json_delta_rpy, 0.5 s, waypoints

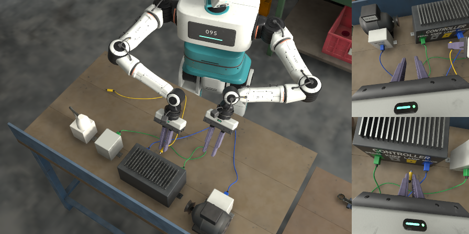R 544 -96 60, 41 -12 -91, -28 -96 0, 11. L 541 107 121, 54 -15 -83, -27 -96 0, 30. Base. Camera 1412 268 1607, -55 -19 -82, -30 95 -2

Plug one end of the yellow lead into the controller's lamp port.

{"right": {"position": {"x": 11.2, "y": -1.4, "z": -3.8}, "grip": 0.00}, "left": {"position": {"x": -0.1, "y": 0.2, "z": 0.1}, "rotation": {"roll": -0.4, "pitch": -0.4, "yaw": -0.2}}, "base": {"forward": -0.4, "left": 0.1, "turn_left": 0.0}}
